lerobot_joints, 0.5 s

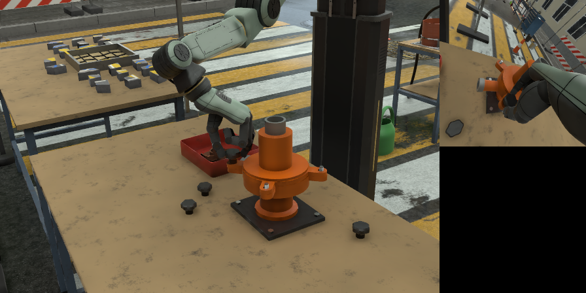R joints -4 53 33 32 -105 -120, 674 134 941, 1 0 -100, -60 80 0, 19, tips 20 29 149, 21 82 149, 8 52 88, -13 49 77. Torso joints 734. Base. Camera 1483 853 1440, -66 -62 -41, -67 74 -5
{"j1.pos": -4.0, "j2.pos": 52.6, "j3.pos": 33.4, "j4.pos": 31.6, "j5.pos": -105.4, "j6.pos": -119.8, "grip.pos": 16, "thumb_x.pos": 19.6, "thumb_y.pos": 29.3, "thumb_z.pos": 148.5, "index_x.pos": 20.7, "index_y.pos": 82.3, "index_z.pos": 149.4, "middle_x.pos": 8.2, "middle_y.pos": 52.2, "middle_z.pos": 87.6, "ring_x.pos": -13.3, "ring_y.pos": 48.7, "ring_z.pos": 77.5, "t1.pos": 733.9, "forward.pos": 0.0, "left.pos": 0.0, "turn_left.pos": 0.0}

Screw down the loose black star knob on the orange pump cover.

{"j1.pos": -2.4, "j2.pos": 45.1, "j3.pos": 48.4, "j4.pos": 35.7, "j5.pos": -104.9, "j6.pos": -104.9, "grip.pos": 0, "thumb_x.pos": 24.8, "thumb_y.pos": 68.1, "thumb_z.pos": 133.8, "index_x.pos": 26.7, "index_y.pos": 47.1, "index_z.pos": 136.3, "middle_x.pos": 8.2, "middle_y.pos": 52.2, "middle_z.pos": 79.9, "ring_x.pos": -13.2, "ring_y.pos": 49.2, "ring_z.pos": 71.5, "t1.pos": 733.9, "forward.pos": 0.1, "left.pos": 0.0, "turn_left.pos": 0.0}
